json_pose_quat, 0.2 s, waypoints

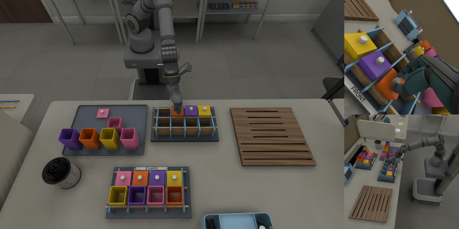R 578 204 87, 2 1 -100, 99 14 2, 10, tips 13 24 104, 14 55 106, 6 37 54. Base. Camera 1009 188 694, -55 -1 -83, 0 100 -1
{"arm": {"position": [0.578, 0.204, 0.087], "rotation": [0.006, 0.654, 0.756, 0.011], "gripper": 0.010, "thumb": [0.013, 0.024, 0.104], "index": [0.014, 0.055, 0.106], "middle": [0.006, 0.037, 0.054]}, "base": [0.000, 0.000, 0.000]}

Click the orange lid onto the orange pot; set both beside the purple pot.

{"arm": {"position": [0.578, 0.204, 0.095], "gripper": 0.017, "thumb": [0.013, 0.019, 0.105], "index": [0.014, 0.058, 0.106], "middle": [0.005, 0.037, 0.061]}, "base": [0.000, -0.001, 0.000]}
